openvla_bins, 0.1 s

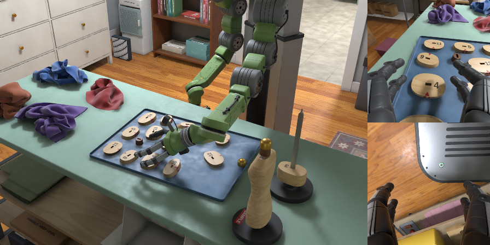R 55 56 2185, 1 85 52, 50 45 -74, 126, tips 18 -74 147, 18 74 147, -18 74 147, -18 -74 147. L -115 87 1371, -80 26 53, 36 -49 79, 91, tips 18 53 147, 18 -54 147, -18 -53 147, -18 54 147. Base. Camera 1627, -1 -85 -52

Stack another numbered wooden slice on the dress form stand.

128 128 128 128 128 128 255 128 128 128 128 128 128 128 128 128 128 128 128 128 132 130 128 128 128 171 128 125 128 128 133 128 128 133 128 128 124 128 128 128 128
